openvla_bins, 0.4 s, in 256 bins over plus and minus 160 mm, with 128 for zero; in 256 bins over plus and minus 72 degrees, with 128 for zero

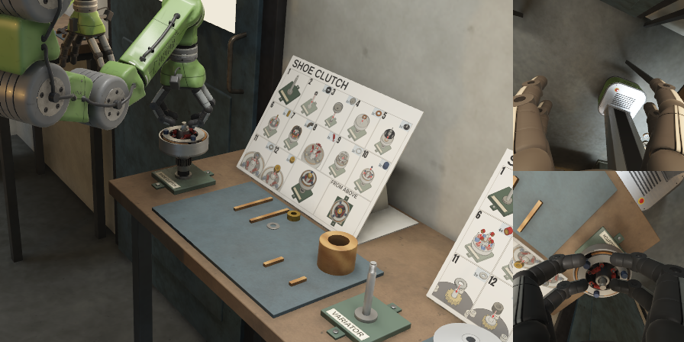R -160 -101 1592, -5 90 44, -99 -9 7, 27, tips 18 -22 130, 18 21 130, -18 21 130, -18 -21 131. L -434 -267 1884, -6 90 43, 82 29 -50, 126, tips 18 74 147, 18 -74 147, -18 -74 147, -18 74 147. Base. Camera 762, 5 -90 -43

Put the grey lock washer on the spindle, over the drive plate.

171 161 106 125 180 153 53 128 128 128 128 128 128 128 128 128 128 128 128 128 128 128 128 128 128 255 128 128 128 128 128 128 128 128 128 128 128 128 128 128 128
